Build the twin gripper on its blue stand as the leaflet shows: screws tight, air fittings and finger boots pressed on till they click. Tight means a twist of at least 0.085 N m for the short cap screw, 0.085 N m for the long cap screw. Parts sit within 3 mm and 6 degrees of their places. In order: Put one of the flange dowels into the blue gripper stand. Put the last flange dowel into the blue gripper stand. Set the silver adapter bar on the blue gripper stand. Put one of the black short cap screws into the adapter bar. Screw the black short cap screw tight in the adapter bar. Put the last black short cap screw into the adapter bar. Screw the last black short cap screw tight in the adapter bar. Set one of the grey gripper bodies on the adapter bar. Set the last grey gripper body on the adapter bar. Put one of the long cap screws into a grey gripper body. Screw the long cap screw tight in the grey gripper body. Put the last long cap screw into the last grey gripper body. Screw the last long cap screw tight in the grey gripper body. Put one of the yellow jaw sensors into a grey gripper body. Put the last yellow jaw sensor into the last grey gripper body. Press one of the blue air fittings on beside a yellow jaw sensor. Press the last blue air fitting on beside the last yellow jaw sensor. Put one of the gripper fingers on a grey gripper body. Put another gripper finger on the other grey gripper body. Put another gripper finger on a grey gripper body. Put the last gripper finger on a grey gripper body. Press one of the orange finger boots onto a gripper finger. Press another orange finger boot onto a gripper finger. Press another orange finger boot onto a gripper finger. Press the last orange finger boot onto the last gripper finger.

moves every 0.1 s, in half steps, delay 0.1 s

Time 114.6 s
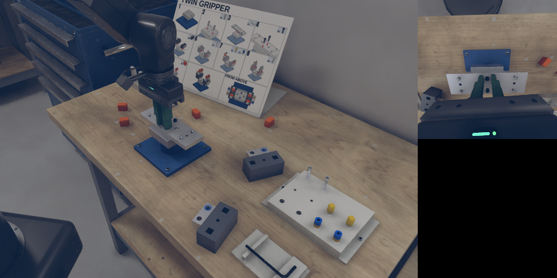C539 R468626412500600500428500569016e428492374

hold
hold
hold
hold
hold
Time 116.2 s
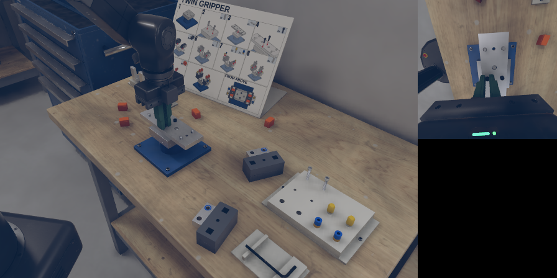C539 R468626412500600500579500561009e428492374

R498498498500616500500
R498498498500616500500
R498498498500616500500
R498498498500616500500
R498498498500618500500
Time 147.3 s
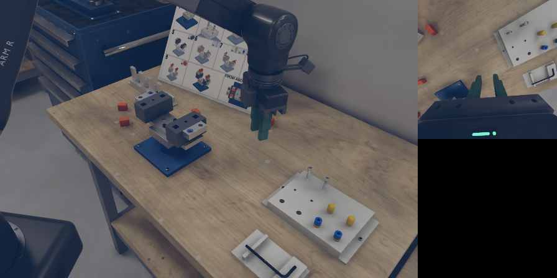C539 R526616389499600500542500409026e458501361

R591534469500416498500
R585540472500426498500
R568542477500442498500
R540540486500462498500
R517528492500480498500
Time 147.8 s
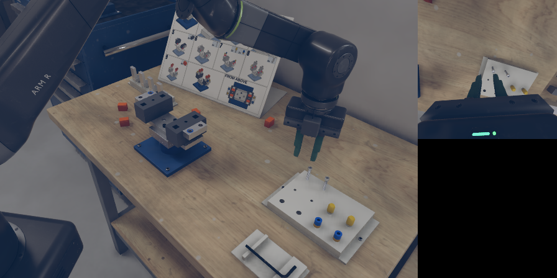C539 R551627381500600500592500461026e476517360

R505512497500492498500
hold
R498498498500500500500
hold
R498498500
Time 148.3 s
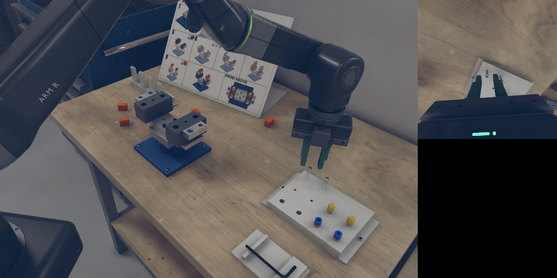C539 R553631380500600500595500470026e478521360

R496502499
R496510499
R498516500
R498514500
R498508500
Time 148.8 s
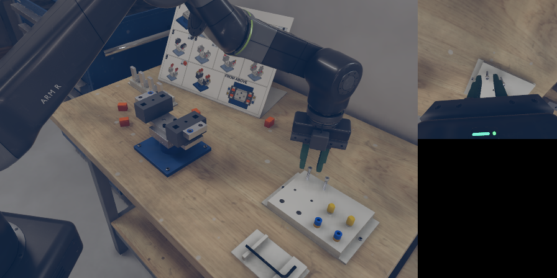C539 R553633380500600500595500470026e479522361

hold
R498498498
hold
hold
R498498500500500500474
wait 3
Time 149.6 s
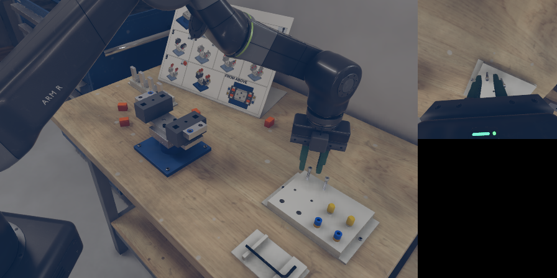C539 R553634381500600500595500470020e479523361

hold
hold
R498490498
R496476497
R496462497
R498452498
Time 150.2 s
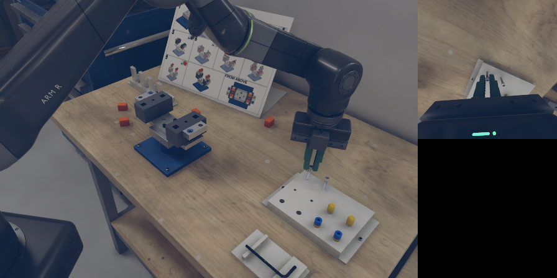C539 R553632380500600500595500470009e479522360

R498454500
R498462500
R498476498
R498488498
hold
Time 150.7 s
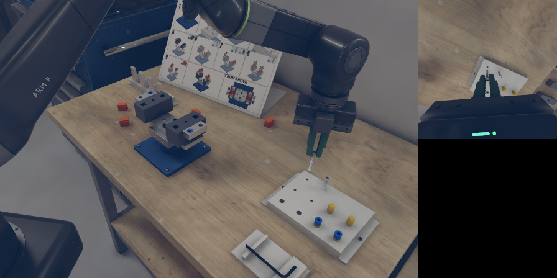C539 R553622380500600500595500470009e476517359

R498498500
hold
R492490501500496500500
R481478503500486500500
R462466509500470500500
R439458517500452500500
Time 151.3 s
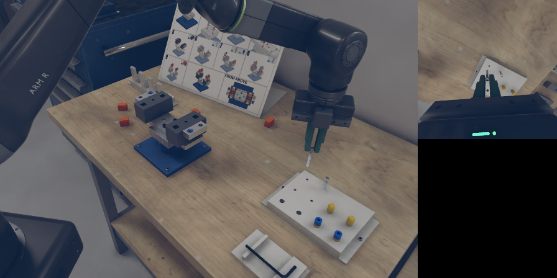C539 R551619381500600500598500478009e474515359

R422456523500436500500
R414458524500422500500
R414460524500416500500
R416464524500414500500
R418468523500412502500
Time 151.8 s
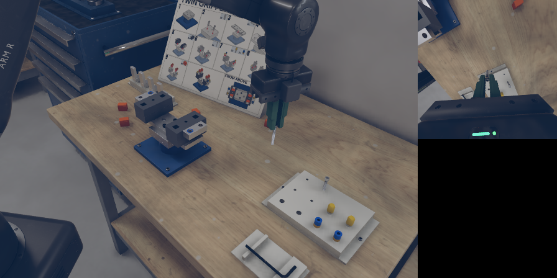C539 R529608388501600500589499546009e458500359

R420470523500410502500
R418472525500412500500
R416474524500412500500
R412476524500412502500
R409478525500414502500
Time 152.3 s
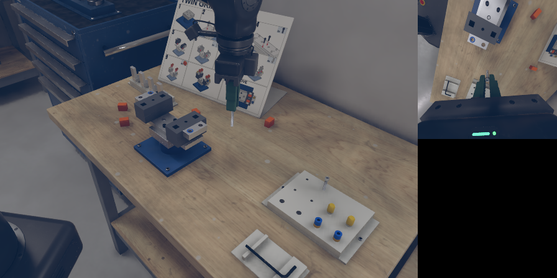C539 R506600395501600500523500597009e442489358

R409486527500420500500
R409494525502428500500
R424506519502444502500
R452518513500464502500
R477520507500482500500
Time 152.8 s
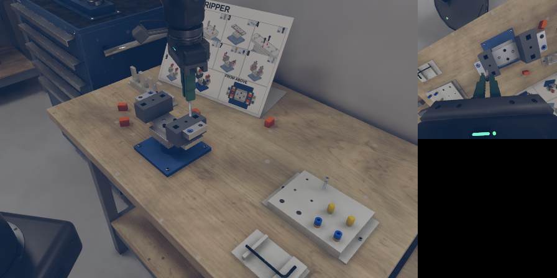C539 R484599402500600500459500591009e428483356

R492510501500494500500
hold
hold
R498502500
R498508500
R498512500
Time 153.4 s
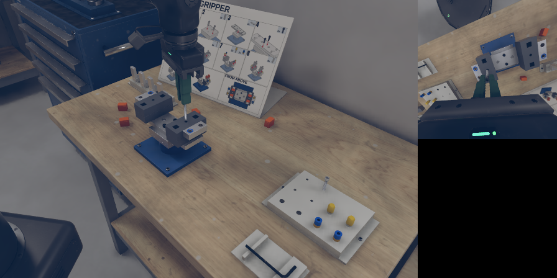C539 R482602402500600500454500589009e427483358

R498512500
R498508500
R498502498
hold
hold
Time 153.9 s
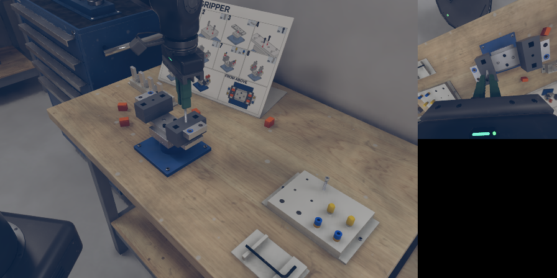C539 R482605403500600500454500589009e428484359

R498510498
R498522500
R498528500
R498528498
R498526498
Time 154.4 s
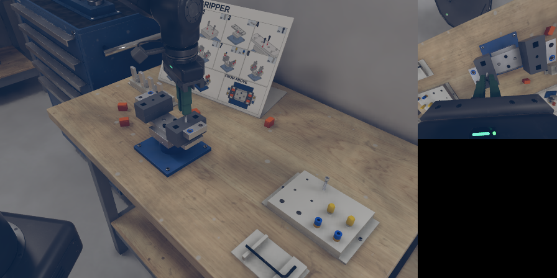C539 R482610403500600500454500589009e430486361

R498524500
R498518500
R498512498
hold
hold
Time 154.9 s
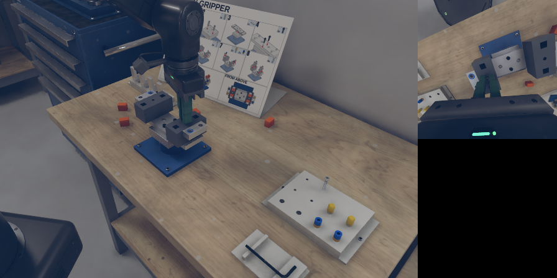C539 R482615403500600500454500589009e432488364

R498500500502548500500
R498500500502596500500
R498500500500612500500
R498500500500612500500
R498500500500612500500
